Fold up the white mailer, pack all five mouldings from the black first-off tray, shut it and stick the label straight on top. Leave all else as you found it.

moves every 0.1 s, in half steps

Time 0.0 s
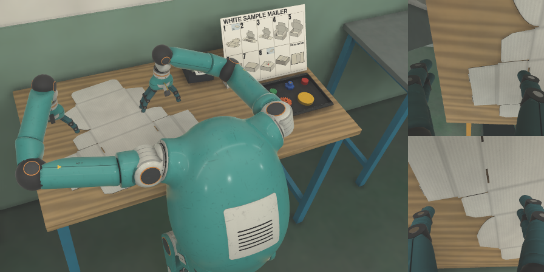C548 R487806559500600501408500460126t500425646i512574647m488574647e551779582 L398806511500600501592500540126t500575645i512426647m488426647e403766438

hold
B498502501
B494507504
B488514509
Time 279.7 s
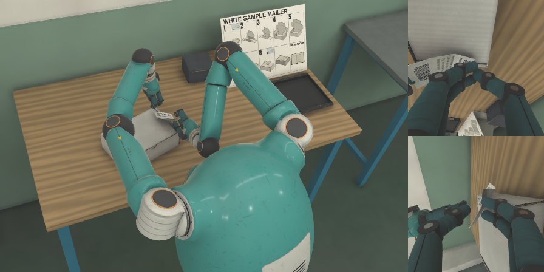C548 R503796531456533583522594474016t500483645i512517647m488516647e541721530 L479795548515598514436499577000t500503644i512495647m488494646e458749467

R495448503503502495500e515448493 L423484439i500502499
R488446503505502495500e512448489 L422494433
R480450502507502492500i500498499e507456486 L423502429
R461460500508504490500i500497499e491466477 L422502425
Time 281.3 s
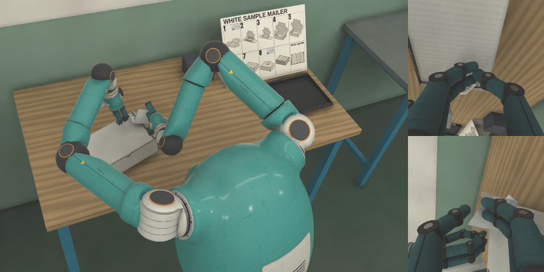C548 R479782525465529589536592484016t500483645i512516646m488516647e528709512 L452794525516598514435499576000t500503644i512495647m488494646e432753444

R502502502i500501500 L502500498i500502499
R505508503 L505502497500502500500
R505514505 L507506494
R505520505i500499500 L511512493
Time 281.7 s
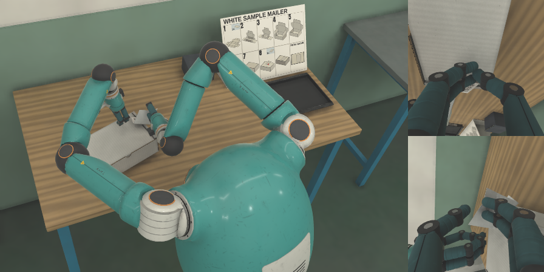C548 R479784525465529589536592484017t500483645i512517647m488516647e528710513 L453794524516598514436499577000t500503644i512495647m488494646e431754444

R505522505 L512514491
R507522505 L512516491
R507520505 L511518493
R505520505 L511518493
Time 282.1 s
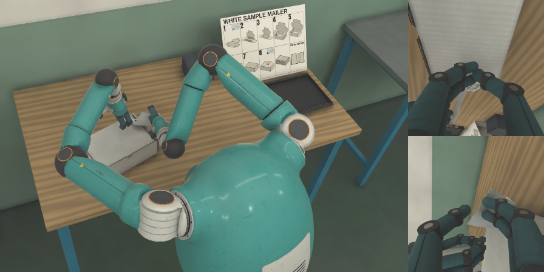C548 R481789526465529589536592484017t500483645i512517647m488516647e527714514 L456798522516598514436499577000t500503644i512495647m488494646e431756442

R505516503 L509518494
R505512503 L505516495
R505510503 L503514497
R502508502 L502510500
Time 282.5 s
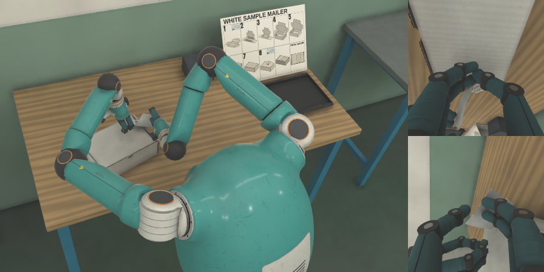C548 R482791527465529589535592484016t500483645i512516646m488516647e527716515 L457801521516598514436499577000t500503644i512495647m488494646e431758441

R502506502 L500508500
L500504500
L500502500
hold
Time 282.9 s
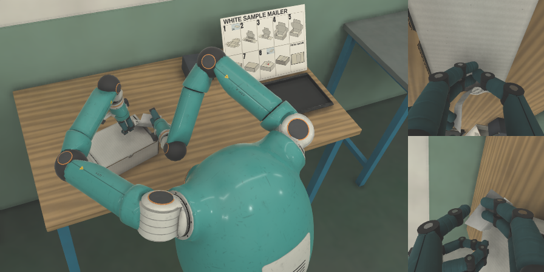C548 R482792527465529589536592484016t500483645i512515646m488516647e527717515 L457802521516598514436499577000t500503644i512495647m488494646e431759441

hold
hold
L500510500e502512502
L500518500
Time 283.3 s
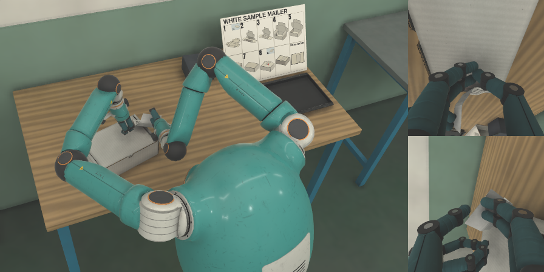C548 R482792527465529589536592484016t500483645i512515646m488516647e527717515 L457803521516598514436499577000t500503644i512495647m488494646e431760441

L500520500
R500500500 L500516500
L500516500
L500514500
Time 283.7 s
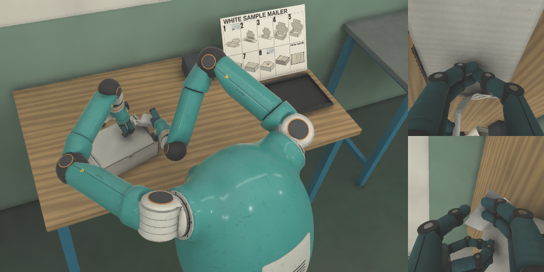C548 R482792527465529589535592484016t500483645i512515646m488516647e527717515 L457806521516598514436499577000t500503644i512496646m488494646e431761441

R500498502 Li500502500
R500496502
R500494502 L498512500
R500492502m500501500
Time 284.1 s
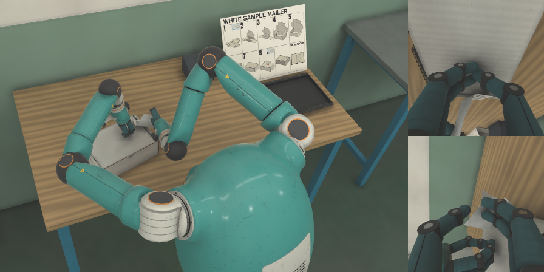C548 R482792527465529589536592484016t500483645i512516646m488516647e527716515 L457806521516598514436499577000t500503644i512496645m488494646e431762441

R502492502e501488496
R502494502
R502494502 Li500501501
R500494502
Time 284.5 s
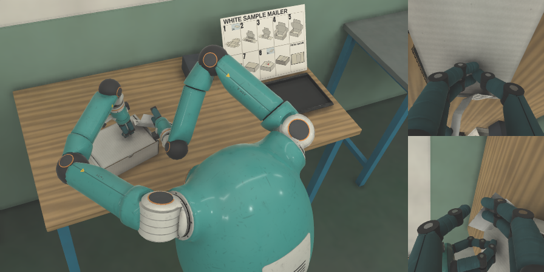C548 R483790527465529589536592484016t500483645i512516646m488516647e528714515 L457806521516598514436499577000t500503644i512496645m488494646e431762441

R500494502 Lt500500499
R501494504m500499500 Lt500500499
R501496504 Lt500500499i500500501
R500498502 Lt500499500
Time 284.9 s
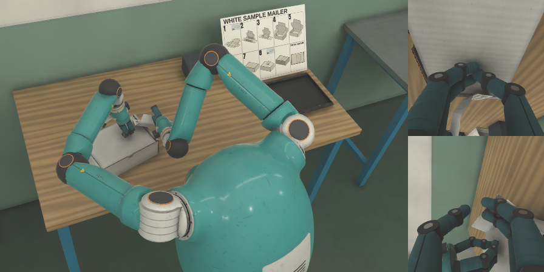C548 R483789528465529589536592484016t500483645i512516646m488516647e528713515 L458806521516598514436499577000t500504643i512497645m488494646e431762441

Lt500500501
hold
hold
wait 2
R497502503
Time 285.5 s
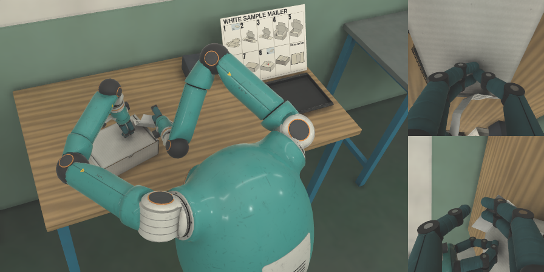C548 R484789528465529589535592484016t500483645i512516646m488516647e528713515 L457806521516598514436499577000t500504644i512496645m488494646e431762441

hold
hold
hold
Rt500485500
hold
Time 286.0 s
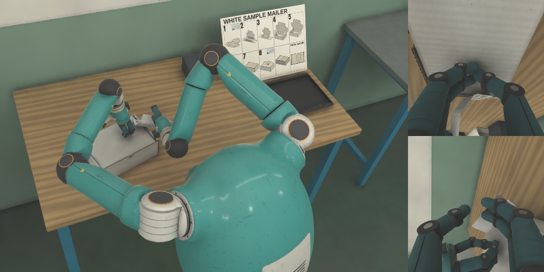C548 R483789528465529589536592484018t500480646i512516646m488516647e528713515 L457806521516598514436499577000t500504644i512496645m488494646e431762441

Rt500486500
hold
hold
Lt500500499i500499501
hold
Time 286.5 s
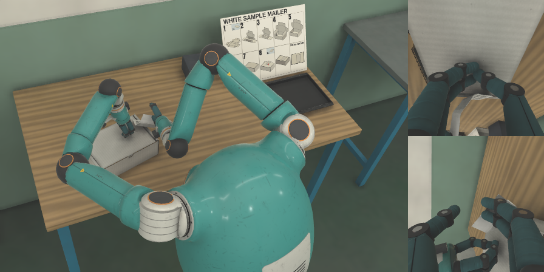C548 R483789528465529589536592484032t500466646i512516646m488516647e528713515 L457806521516598514436499577000t500504644i512496645m488494646e431762441

hold
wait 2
R500502502494506511500
R502504502489512523500
R504506501488514529500
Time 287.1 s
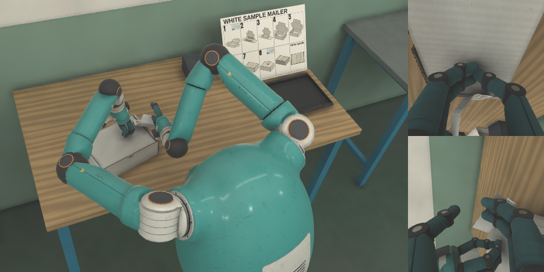C548 R484789528467530589527594479032t500466646i512516646m488516647e529715517 L457806521516598514436499577000t500504643i512496645m488494646e431762441

R502506502488514529500
R500506502488514529500
R500506500486514530500
R500508500486514528500e504516509
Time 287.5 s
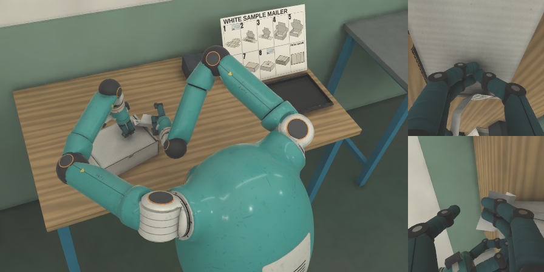C548 R484790528469531590502595468032t500466646i512516646m488516647e530719520 L457806521516598514436499577000t500504643i512496645m488494646e431762441

R498510500487514525500
R494510501492510520500
R492512502495506515500
R492512500495504507500
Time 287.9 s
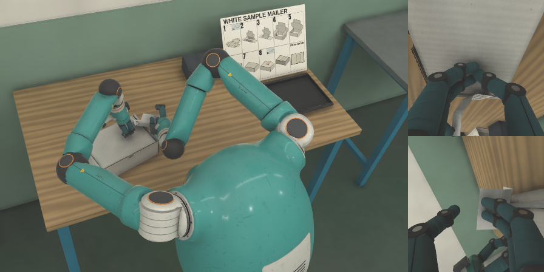C548 R484792528471533590484591462032t500466646i512516646m488516647e531723522 L457806521516598514436499577000t500504643i512496645m488494646e431762441

R491510498
R492510500500500500500
R494510499
R494508499
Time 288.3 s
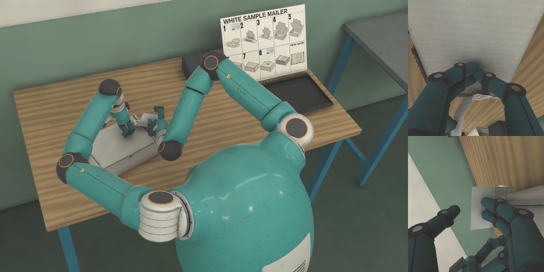C548 R482794527472533590483591461032t500466646i512516646m488516647e530725521 L457806521516598514436499577000t500504643i512496645m488494646e431762441

hold
hold
hold
R498502502487494499500
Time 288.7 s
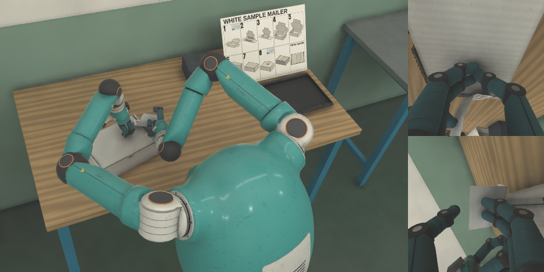C548 R482795527472533590483591461032t500466646i512516646m488516647e529726521 L457806521516598514436499577000t500504643i512496645m488494646e431762441

R498502502475486497500
R500500502469484499500
R500502500467484499500
R498504500467486497500e557474536
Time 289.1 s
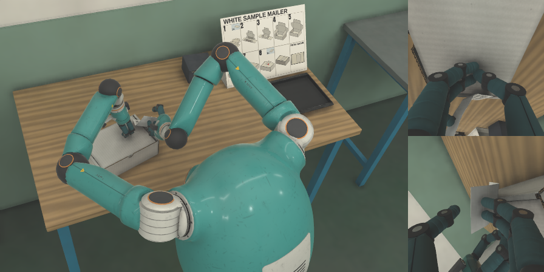C548 R482795527463551577490581442032t500466646i512516646m488516647e540720529 L457806521516598514436499577000t500504643i512496645m488494646e431762441

R498504500467486497500
R498504500467486497500
R500506500467486497500
R498506498467486499500e557490526
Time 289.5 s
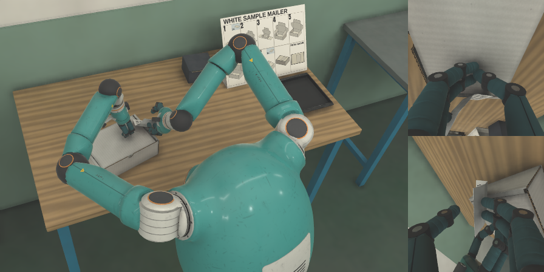C548 R481797526457569558499564423032t500466646i512516646m488516647e552717536 L457806521516598514436499577000t500504643i512496645m488494646e431762441

R498506498467488499500
R498506500470488496500
R497504503476490493500
R496502501485494495500
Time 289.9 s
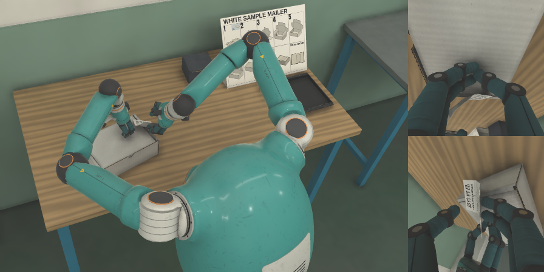C548 R481798526455581538507546411032t500466646i512516646m488516647e562716540 L457806521516598514436499577000t500504643i512496645m488494646e431762441

hold
hold
hold
Rt500505500i500495500m500495500
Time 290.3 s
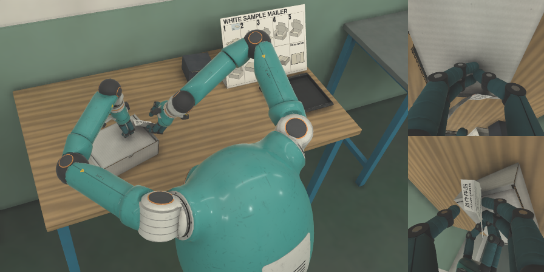C548 R481798525455582536509543410032t500466646i512516646m488516647e563716540 L457806521516598514436499577000t500504643i512496645m488494646e431762441

hold
Rt500505500m500495500
Rt500505500i500495500m500495500
Rt500506500i500495500m500495500
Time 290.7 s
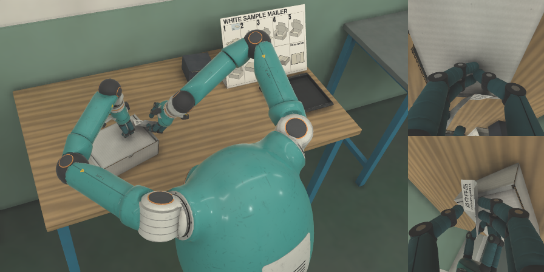C548 R481798525455582536508544410020t500473646i512510647m488509647e563716540 L457806521516598514436499577000t500504643i512496645m488494646e431762441

Rt500505500i500495500m500495500
Rt500506500i500495500m500495500
Rt500506500
Rt500506500
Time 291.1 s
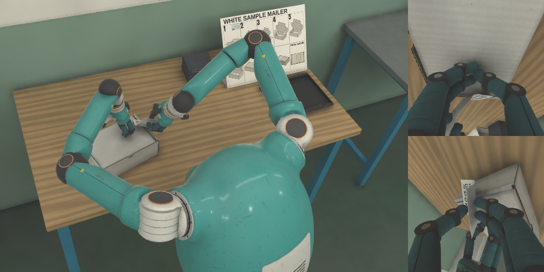C548 R481798525455582536508544410008t500480646i512505647m488504647e563716540 L457806521516598514436499577000t500504643i512496645m488494646e431762441

Rt500506500
Rt500506500
Rt500506500
R500502500t500506500
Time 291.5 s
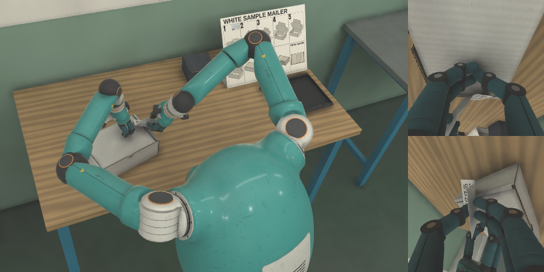C548 R481798525455582536508544410000t500487646i512504647m488504647e563716540 L457806521516598514436499577000t500504643i512496645m488494646e431762441

Rt500506500
R500504498t500501500m500499500
R499504496t500506497i500495498m500494497
Rt500511494i500490495m500489495
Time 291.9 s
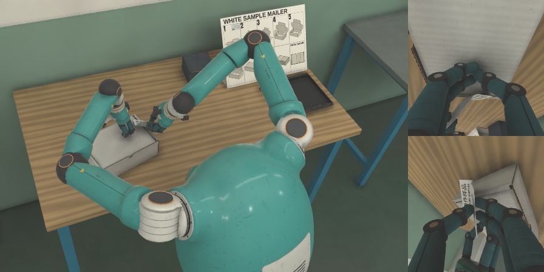C548 R481798525455582536508544410000t500489646i512504646m488504647e562716540 L457806521516598514436499577000t500504643i512496645m488494646e431762441

R500502498t500516492i500487494m500486493 Lt500501500
Ri500489494
Ri500489495
hold
hold
hold
Lt500499500
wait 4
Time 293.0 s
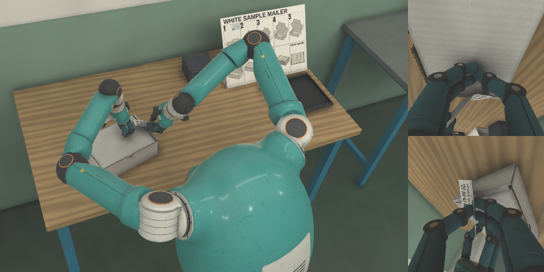C548 R481799524455582536508544410000t500490645i512502646m488503646e562716540 L457806521516598514436499577000t500505643i512496645m488494646e431762441

L498514500
hold
R500500500498500500500
R500498502496498499500
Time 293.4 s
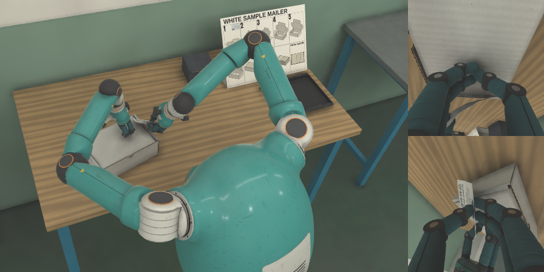C548 R481798524455582535509543410000t500490645i512502646m488502646e562716540 L457806521516598514436499577000t500505643i512497645m488494646e431762441

R500496502493496497500
R500492502493498497500
R500492502491498498500
R500494502491496498500
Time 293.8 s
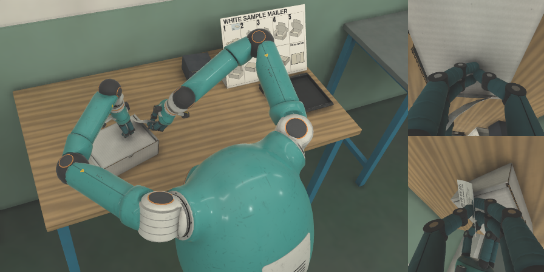C548 R481797524456585529512537408000t500490645i512502646m488502646e565715541 L458806521516598514436499577000t500505643i512497645m488494646e431762441

R500494502494496499500e512488499
R500494502494498499500
R500494502491498498500
R502496502491496498500
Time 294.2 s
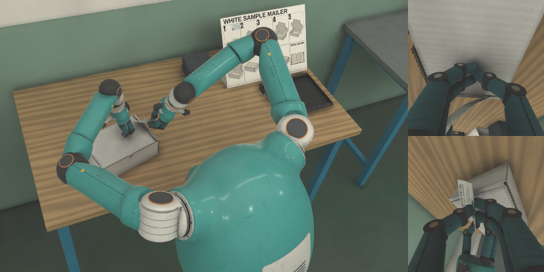C548 R482795524456587523514532406000t500490645i512502646m488502646e568713541 L458807521516598514436499577000t500505643i512497645m488494646e431762441

R500496502
hold
hold
hold
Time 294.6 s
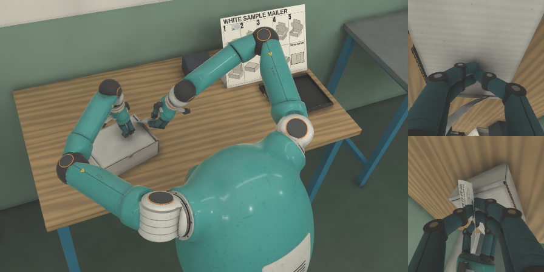C548 R482795524456587522515531406000t500490645i512502646m488502646e569713541 L457806521516598514436499577000t500505643i512497645m488494646e431762441

R502494500500500498500
R504486499
R504480499504500501500
R505476497513498501500
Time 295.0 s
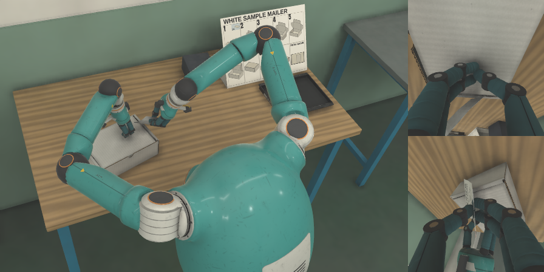C548 R483791523456587524515534407000t500490645i512502646m488502646e570711540 L458807521515598514436499577000t500505643i512497645m488494646e431762441

R503474497521496502500
R500476498527494502500 L496512501
R494482501531494501500 L494498501
R491490504535494502500e463482482 L488480501
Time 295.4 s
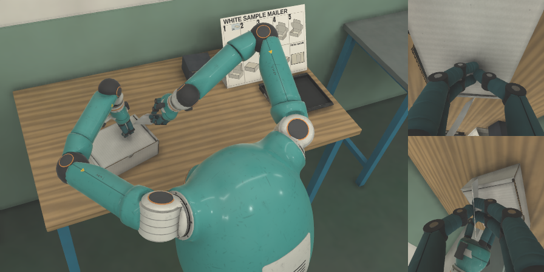C548 R483787524454579540518552417000t500490645i512502646m488502646e566707538 L457806521516598514436500577000t500504643i512495646m488494646e431761441

R485496499538492504500 L468460493
R484500491538492504500 L446450485500500500500i500501500
R476508483537492502500 L427456477
R464514477535494502500 L418464473
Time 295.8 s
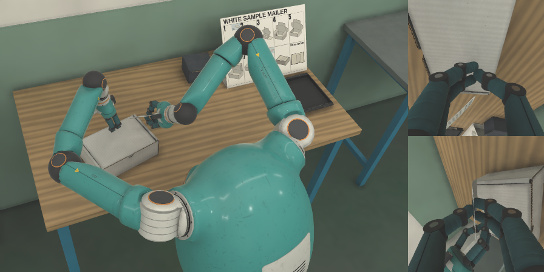C548 R478787521449564557521574436000t500490645i512502646m488502646e554707533 L444796517516598514436499577000t500505643i512496646m488494646e427756438

R455516473536494504500e408522453 L420478471500502500500
R452518470538492504500e408526445 L432490472500504500500
R452522468537492502500e411534440 L461498482t500499501
R454524469535492502500e419540438 Li500501500
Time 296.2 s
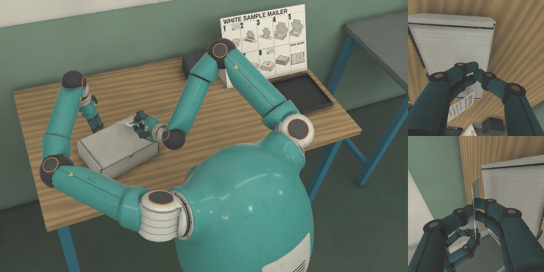C548 R467790515444545570522589460000t500490645i512502646m488502646e534713521 L432793513516598514437499578000t500504644i512496646m488494646e424753432

R457524473530494504500e435540445 L500504500
R462518476521496503500e451534456 Lt500499500
R474514483513498501500e471522472 Li500502499
R486514491
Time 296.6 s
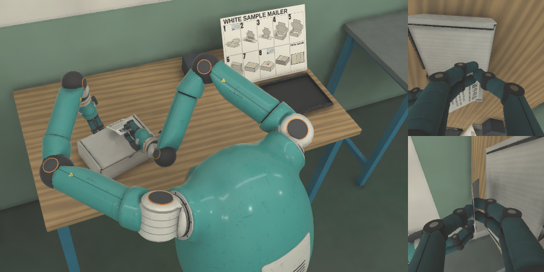C548 R460793511442534574521594474000t500490645i512502646m488502646e523720512 L432794513516598513437500578000t500504644i512496647m488494646e424753432

R491504498 Lt500499499
hold
R500502500
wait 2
Lt500498500
hold
R502500498
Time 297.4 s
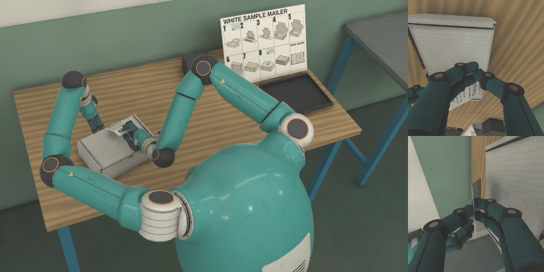C548 R459794510442534574521594474000t500490645i512502646m488502646e523721511 L432794513516598513437499578000t500504644i512496647m488494646e424753432

hold
Li500502499
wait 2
R498508500500502500500 L512502516489500496500
R498514502500504500500 L524506534477500491500
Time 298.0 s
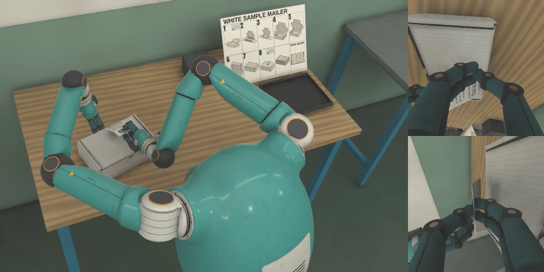C548 R459794510442534574521594474000t500490645i512502646m488502646e522722511 L433794514517598510437503578000t500503644i512496647m488494646e425753435

R500520502 L537508545472500492500
R500522502 L543510546470502494500
R500520500 L541514538474502495500
R500516500 L538518531480502494500
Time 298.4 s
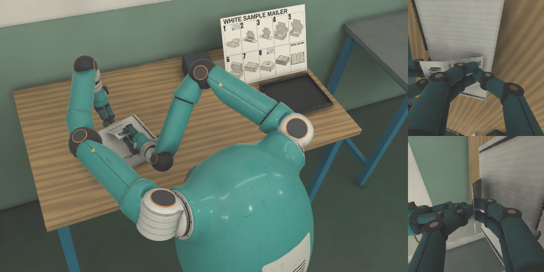C548 R459799510443534575521594473000t500490645i512502646m488502646e521725510 L442796523523597489439523576000t500503644i512496647m488494646e441748456

R500514500 L531522522485502497500
R500514500 L525528513490502500500
R498514500 L518530506494500501500
R498510500 L511528502
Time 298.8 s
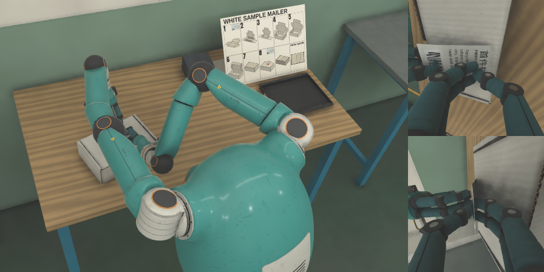C548 R459802510443534575521594473000t500490645i512502646m488502646e520728510 L448802526525595481440531574000t500503644i512496647m488494646e455747465

R498506500 L504526499500500500500
L500524498
L502518498
L502516498
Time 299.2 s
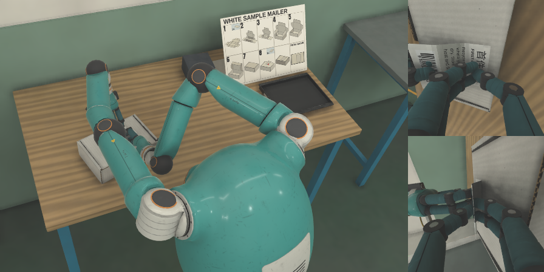C548 R459803511443534575521594473000t500490645i512502646m488502646e520729510 L449806525524595481440531574000t500503644i512495647m488493646e454750465

L500514500t500492496i500508496m500507497
L498516500t500485491i500515492m500514493
L498516500t500480488i500520490m500518491
hold
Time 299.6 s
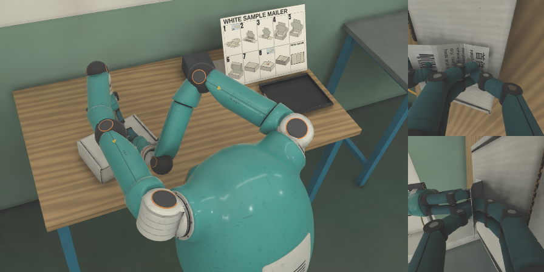C548 R459803511443534575521594473000t500490645i512502646m488502646e520729510 L449807525525595480440531574000t500499642i512495645m488496645e455750465

hold
Lm500515492
hold
hold
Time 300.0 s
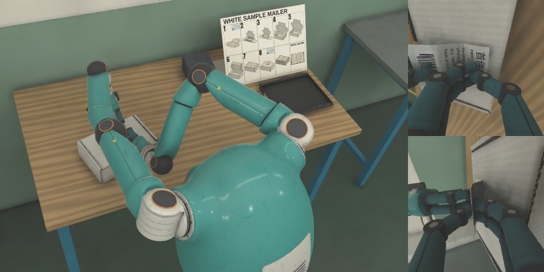C548 R459803510443534575521594473000t500490645i512502646m488502646e520729510 L449807525524595480440531574000t500498642i512495645m488496645e455750465

Rt500494499i500499500m500499500
Rt500495498i500499500m500499500 Lt500486491i500518492m500513493
Rt500495498m500501500 Lt500492495i500513495m500508496
Rt500494498 Lt500498499i500508498m500503499
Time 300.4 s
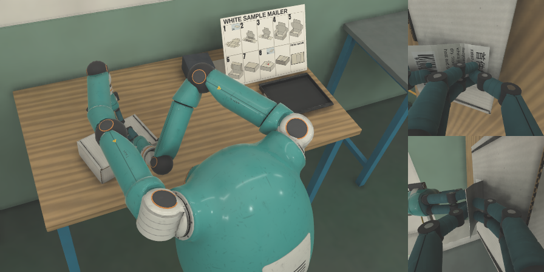C548 R459803510443534575521594473000t500485644i512503646m488502646e520729510 L449807525524595480440531574000t500498642i512495645m488496645e455750465

Rt500491500 Lt500504501i500502500m500498500
Rt500491502 Lt500504501m500498500
Li500502500m500498500
Lt500494497i500509498m500506498
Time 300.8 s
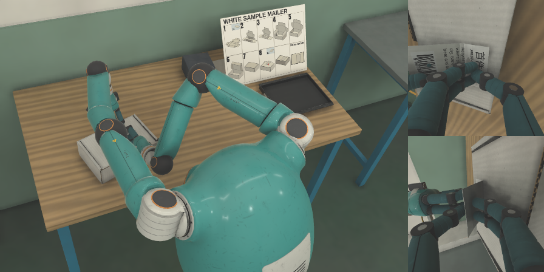C548 R459803510443534575521594473009t500476645i512502646m488503646e520729510 L449807525524595480440531574000t500501642i512495645m488493646e455750465

Lt500486492i500516494m500513494
Lt500481489i500519491m500516492
Lt500483489i500519491m500515492
hold
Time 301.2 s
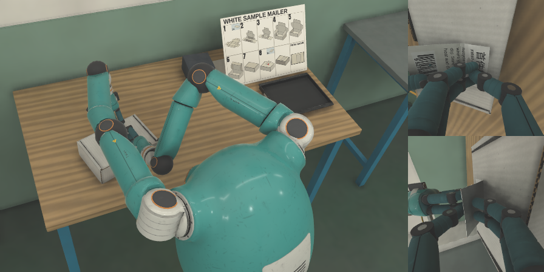C548 R459803510443534575521594474010t500475645i512502646m488503646e520729510 L449807525524595480440531574000t500498641i512495645m488496645e455750465

Lt500484490i500519491m500515492
hold
Lt500485490
R497500503
Lt500491494i500514494m500510495
